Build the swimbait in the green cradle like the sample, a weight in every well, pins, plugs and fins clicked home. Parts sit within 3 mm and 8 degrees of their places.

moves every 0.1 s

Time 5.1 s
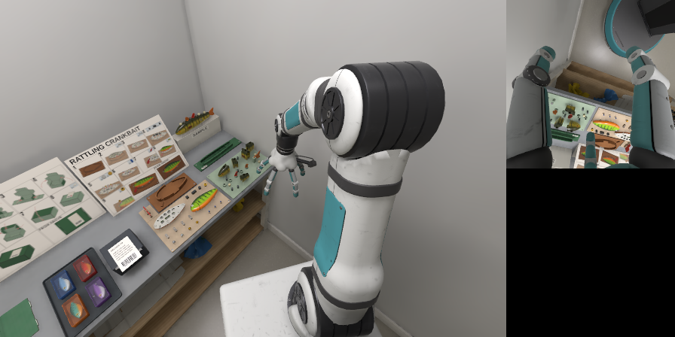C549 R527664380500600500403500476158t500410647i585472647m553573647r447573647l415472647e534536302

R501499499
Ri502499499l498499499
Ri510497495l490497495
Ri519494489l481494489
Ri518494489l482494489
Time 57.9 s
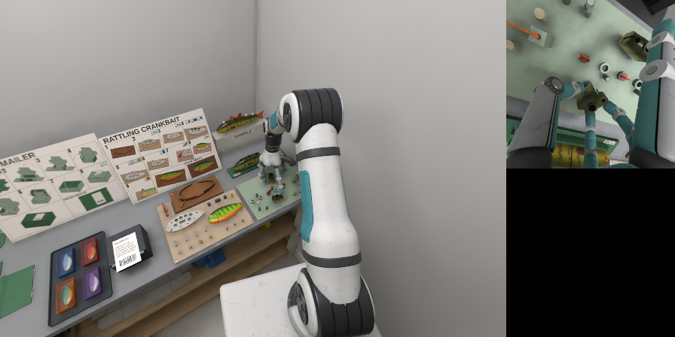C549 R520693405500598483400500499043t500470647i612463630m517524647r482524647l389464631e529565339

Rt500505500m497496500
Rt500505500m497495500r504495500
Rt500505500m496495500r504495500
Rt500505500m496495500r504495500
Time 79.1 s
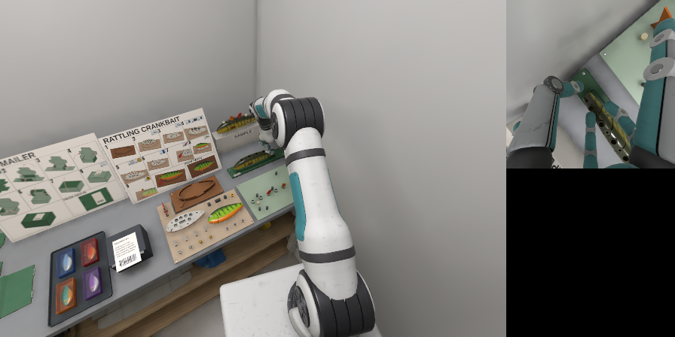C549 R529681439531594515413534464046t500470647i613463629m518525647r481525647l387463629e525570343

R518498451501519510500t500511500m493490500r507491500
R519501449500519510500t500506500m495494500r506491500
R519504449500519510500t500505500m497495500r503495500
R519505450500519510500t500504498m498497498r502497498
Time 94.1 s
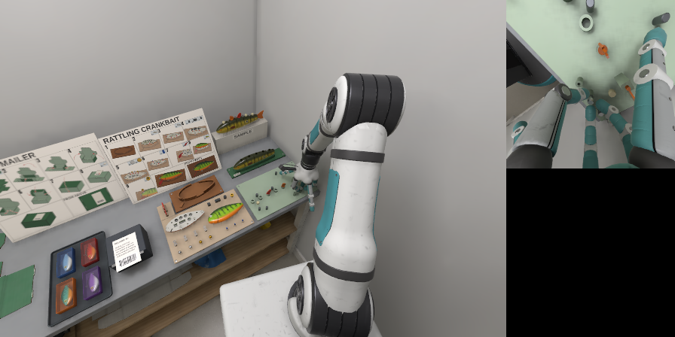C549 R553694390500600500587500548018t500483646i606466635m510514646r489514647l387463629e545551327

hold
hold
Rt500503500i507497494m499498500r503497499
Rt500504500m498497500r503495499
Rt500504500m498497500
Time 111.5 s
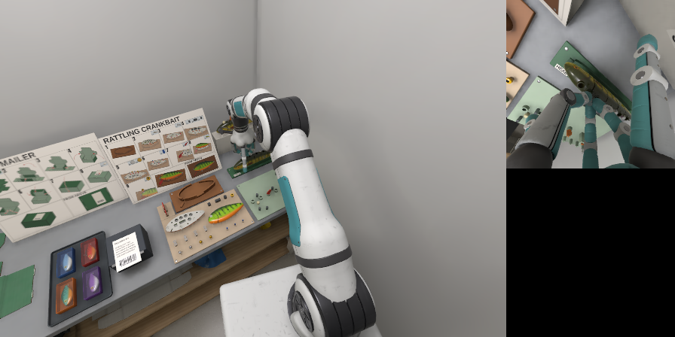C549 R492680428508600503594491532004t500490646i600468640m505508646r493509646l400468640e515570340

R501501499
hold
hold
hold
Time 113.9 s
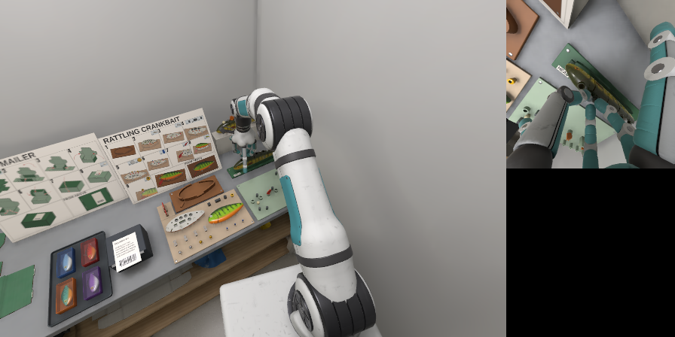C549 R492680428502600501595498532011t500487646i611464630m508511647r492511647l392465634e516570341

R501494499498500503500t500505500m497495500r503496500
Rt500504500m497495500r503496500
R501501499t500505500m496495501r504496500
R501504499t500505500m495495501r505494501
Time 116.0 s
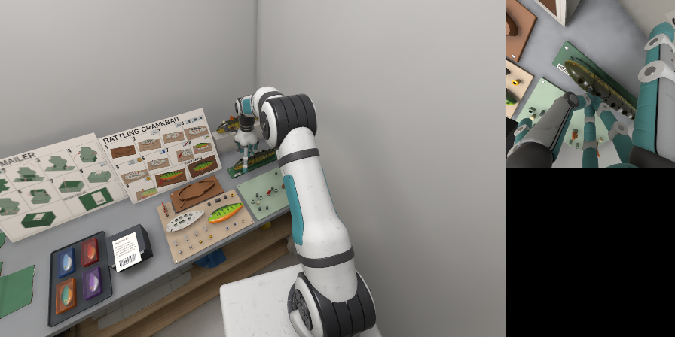C549 R496680427500600500598500521000t500494646i610464632m505505649r493506647l392465633e519568340

R536506487500523500500t500489501m507512500r496508500l495498496
R540510486500525500500t500490501i502499498m505509498
R542513485500525500500
R542514485500524500500
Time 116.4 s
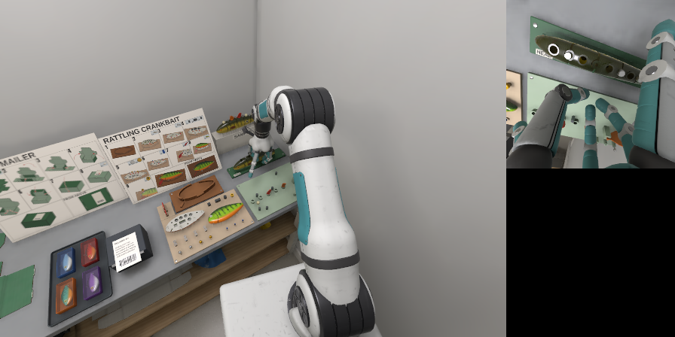C549 R512684421500600500599500484018t500483647i612464630m510513647r490513647l387463629e526563338

R539515486500523500500i501500499
R534515487500522500500m500501500
R525514490500518500500
R516512494500513500500
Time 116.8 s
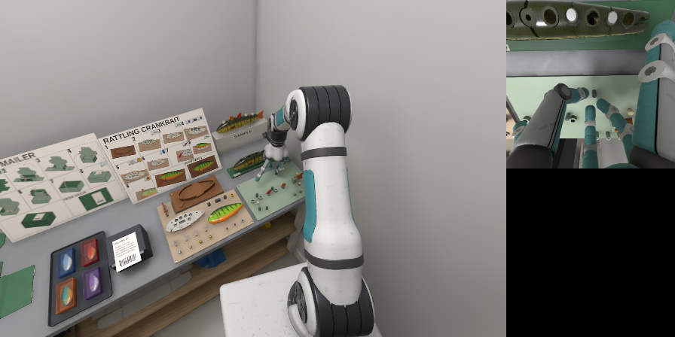C549 R526691416499600500589501454020t500482647i611464631m511514647r489514647l387463629e532562338

R507507497i502499498
R502502498500502499500
hold
hold
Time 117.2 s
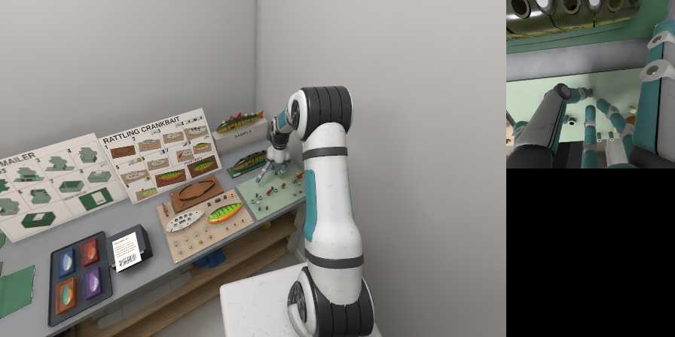C549 R528693415500600500585500448020t500482647i613463629m511514647r489514647l387463629e533563338

hold
hold
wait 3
R500505500
R500510500
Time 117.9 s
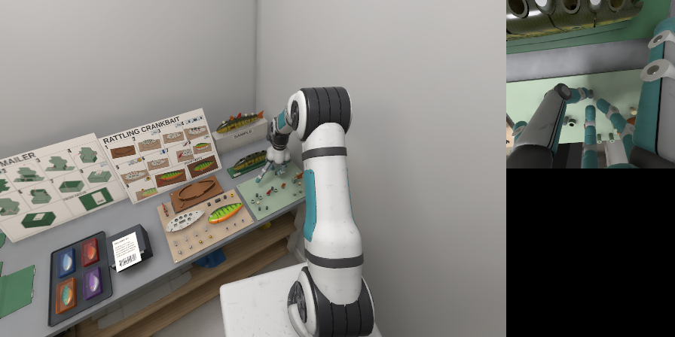C549 R528694415500600500586500448020t500482647i613463629m511514647r489514647l387463629e533563339

R500511499
R501508499
R501505499
hold
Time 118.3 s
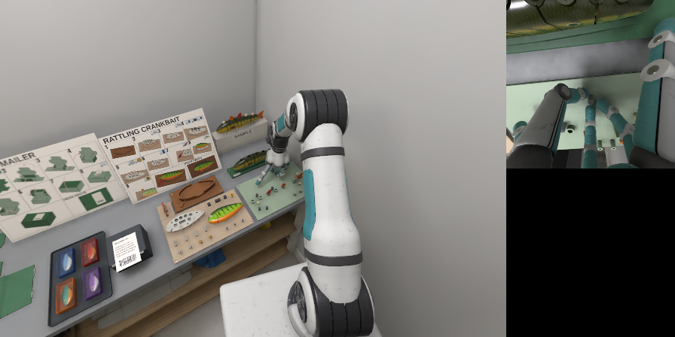C549 R528698415500600500586500448020t500482647i613463629m511514647r489514647l387463629e533566340

R500500499
Rt500502500m499498500r502498500
Rt500505500m497496500r504496500
Rt500505500m497496500r504495500
Rt500505500m497496500r504495500
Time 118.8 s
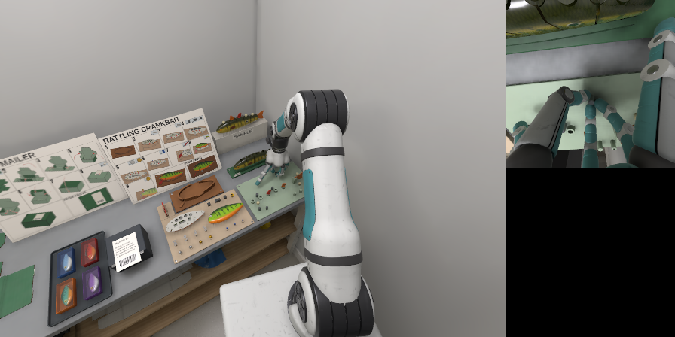C549 R528698415500600500586500448011t500487647i613463629m508511647r493510647l387463629e532566340

Rt500505500m496495500r504495499
Rt500505500r504494501
Rt500502498i499500500m498498498r503496499
Rt500505496i498501502m497495496r504494495l502501501
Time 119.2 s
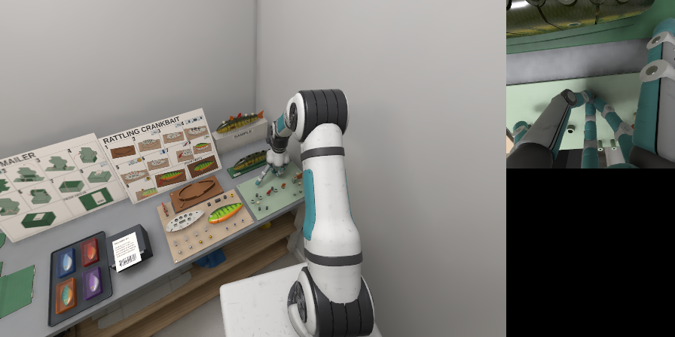C549 R528698415500600500586500448006t500488647i612464630m507509648r494508649l387463629e532566340

Rt500509494i495502504m495493494r506492492l505502504
R501499500t500511494i494502505m494493495l506502505
Rt500510494i494502505l506502505
Ri496501503l506502505
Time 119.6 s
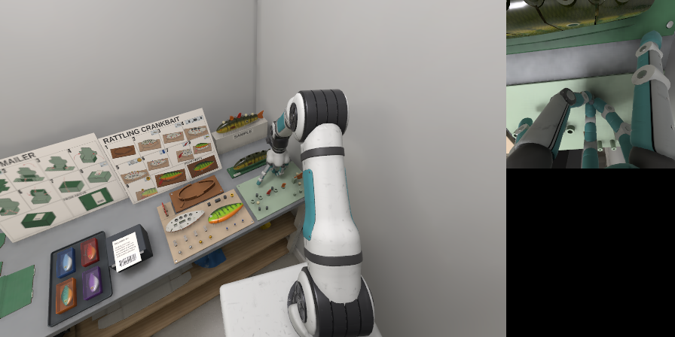C549 R528698415500600500586500448005t500490646i602467638m507509647r494508647l394465635e533566340

Ri498501502l506502505
Rt500509495r506492494l506502504
Ri499500500l506502504
R500498500l506502504
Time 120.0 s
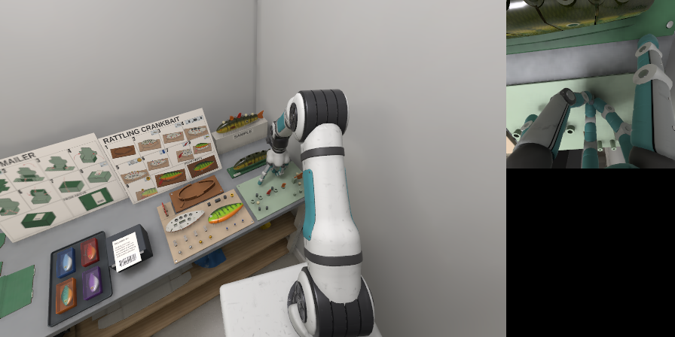C549 R528698415500600500586500448005t500490646i600468640m507509647r494508647l401468640e533566340

R500492502i498500501l507502504
R499485506500499501500i495502503l506502504
R496480516500498501500
R494479527500497500500i496502502l503501501
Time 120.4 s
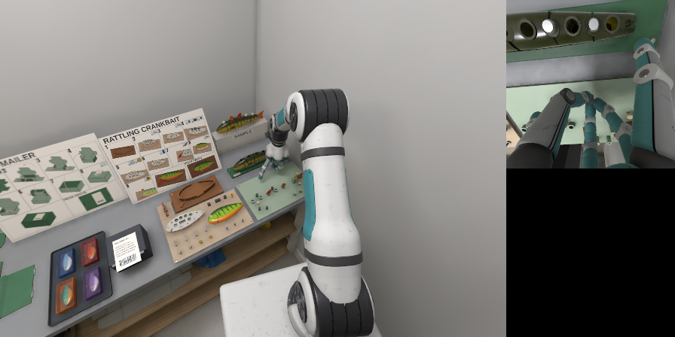C549 R526691421500600500587500450005t500490646i595469643m507509647r494508647l407470644e532565340

R492480537500497500500i497501502l501500500
R490480542500497500500i497501502r507493494
R490483539500497500500i497501501l502501501
R492487534500497500500i499500500
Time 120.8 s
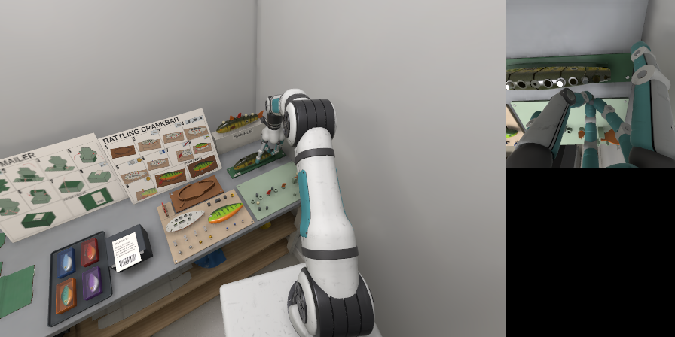C549 R523684438500600499589500454005t500490646i591471645m507509647r494508647l409470645e531574346

R495494525501498500500
R497500515501498500500i498500501
R498501506
hold
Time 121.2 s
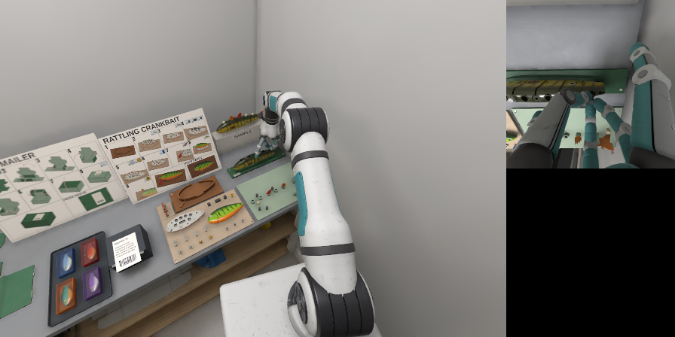C549 R521684444500600500590500456005t500490646i590471645m507509647r494508647l411471645e530582350

R501498500
hold
R501499499
hold
R501501499
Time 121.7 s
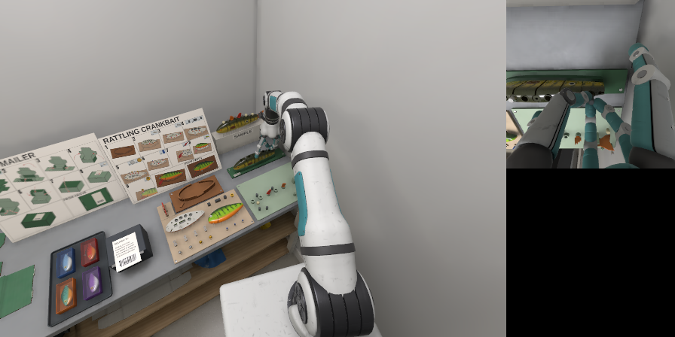C549 R521684444500600500590500456005t500490646i589471645m507509647r494508647l411471645e530582350

R501503500
R501504500
R501503499
R501503499
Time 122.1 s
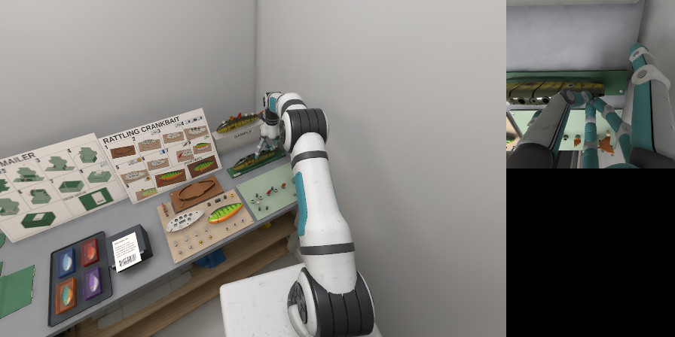C549 R521685444500600500590500456005t500490646i589471645m507509647r494508647l411471645e530583350

R500504499
hold
hold
Rm495492495r506492495
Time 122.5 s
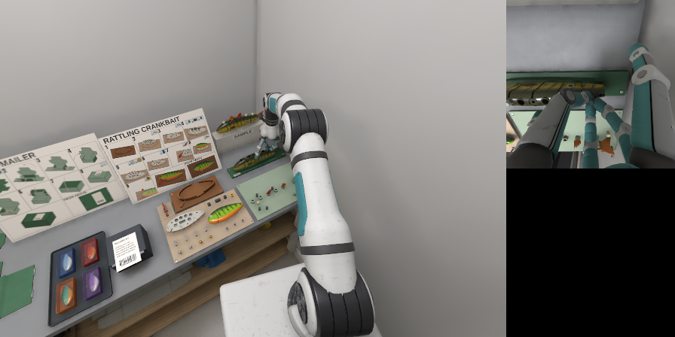C549 R521686445500600500590500456005t500490646i589471645m507509647r494508647l411471645e530584351

hold
hold
R501499498
R501496498
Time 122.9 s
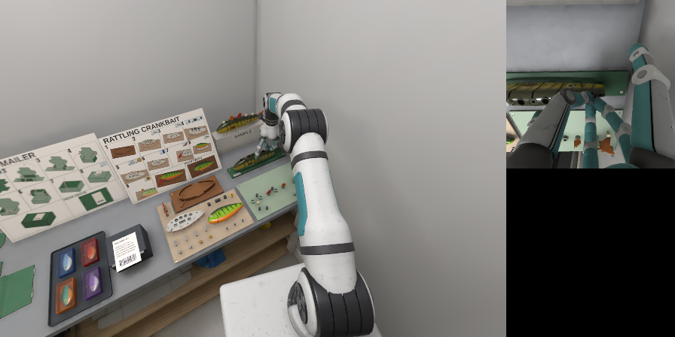C549 R521685445500600500590500456005t500490646i589471645m507509647r494508647l411471645e530583351

R501494499
R501493499
R501495499
hold
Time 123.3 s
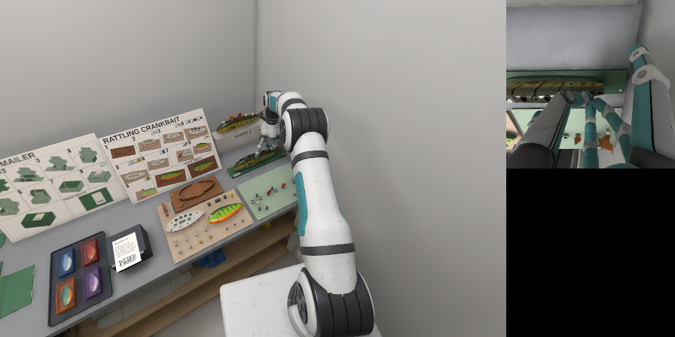C549 R521684444500600500590500456005t500490646i589471645m507509647r494508647l411471645e530582350

hold
hold
R500501498
R500503498
R500503499
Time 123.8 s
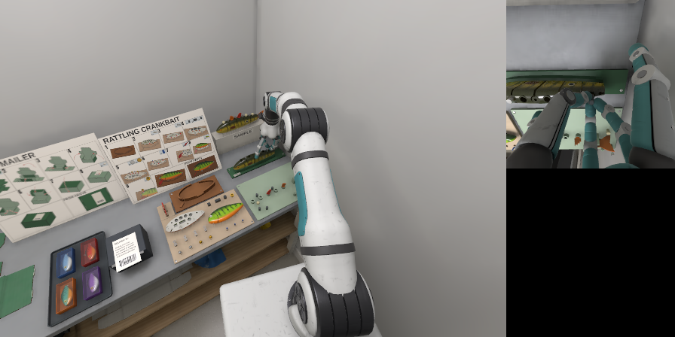C549 R521685444500600500590500456005t500490646i589471645m507509647r494508647l411471645e530583350

R501503499
R501503499
R501504499
hold
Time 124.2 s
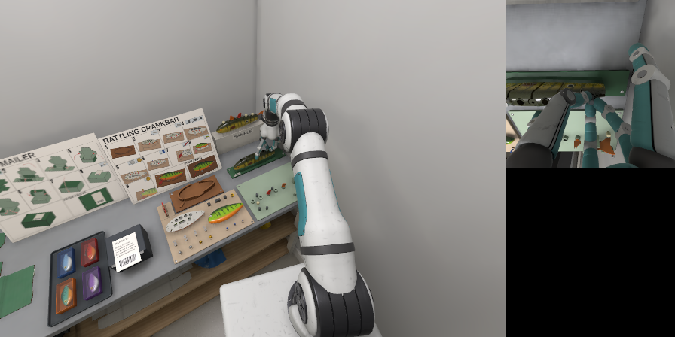C549 R521686444500600500590500456005t500490646i589471645m507509647r494508647l411471645e530584350

hold
hold
Rt500504498m497496497r503496497
R500499499499500500500t500501500m500499500r500499500
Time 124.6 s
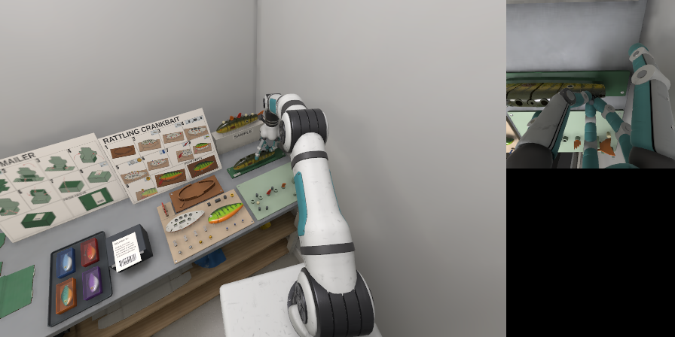C549 R521687444500600500590500456006t500489646i589471645m507509647r494508647l411471645e530584350

Rt500499500m500501500r500501500
Rm500501500r500501500
Rt500499499m500501499r500501499
Rm501501499r499501499
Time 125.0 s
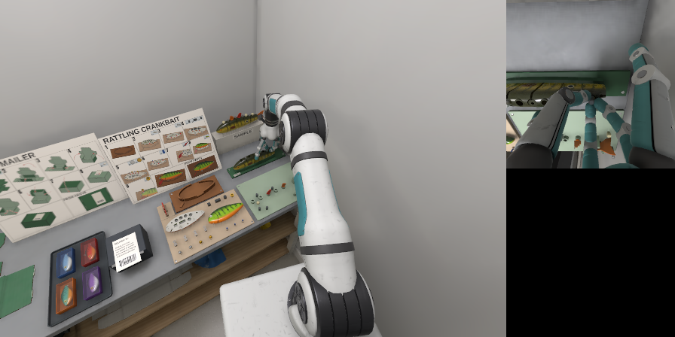C549 R521687444500600499590500456009t500487646i589471645m508511647r493509647l411471645e530584351

R501499499t500495499m503503499r497504499
Rt500496500r498503500
Ri510497495m501502500r497504500l490497495
Rt500500501i513496492r499502500l485495491
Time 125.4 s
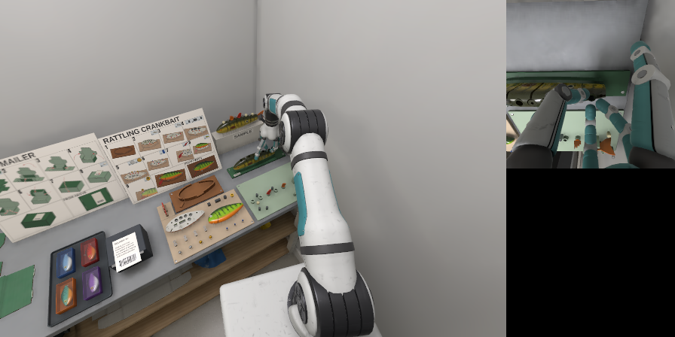C549 R521687444500600499590500456017t500484646i595469643m510513646r491513647l405469643e530584351

R502492498501499500500i513496492
R504480496501496499500i510497492l489496492
R510475490501489498500t500496500i510497492m502503500r498503500l490497492
R519479481501482497500i508497493l492497493
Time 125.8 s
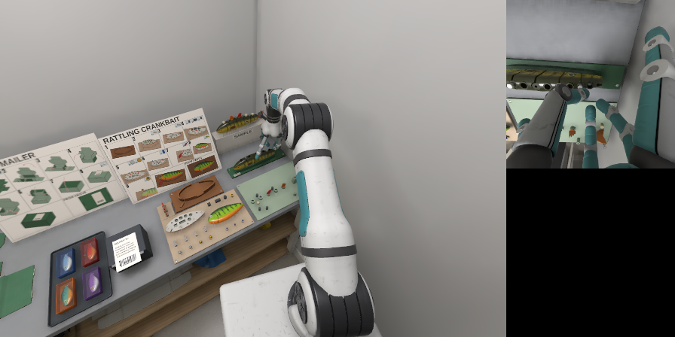C549 R524679441502600501594498467020t500482647i608465633m511514646r490515646l390464632e530578348

R528489473501477496500i506498495
R533498468501474496500l497499497
R535507466501473495500
R535512465500473494500i501500499l497499497
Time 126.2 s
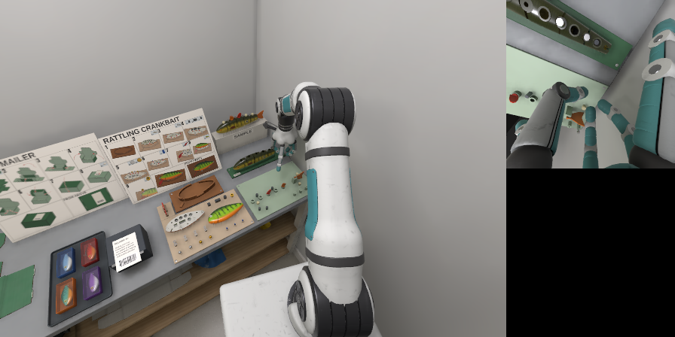C549 R538680428508600505599492506024t500480647i612463630m512516646r488516647l389464631e535564339

R534515466500473494500
R532517469499474494500
R527516474499477495500
R518515482499482496500
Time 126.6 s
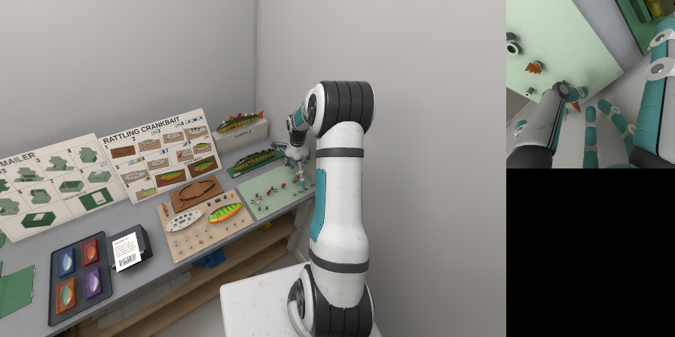C549 R551687416514599508590484542024t500480647i613463629m512516646r488516647l388464630e539558334

R510511490499489497500
R504504496
R501500498
hold
hold
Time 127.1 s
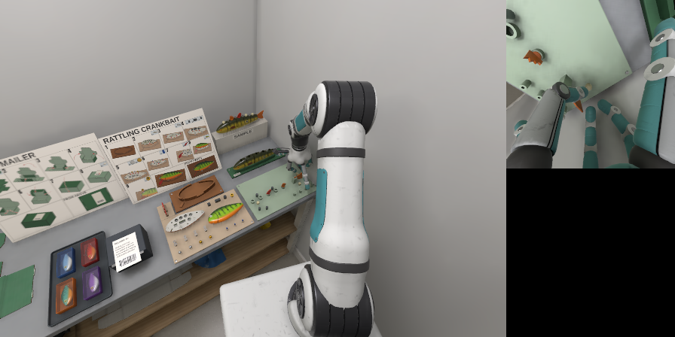C549 R553689414515599508586483548024t500480647i613463629m512516646r488516647l388464630e540558334

R500505499
R501512499
R501515499
R501514499501500500500
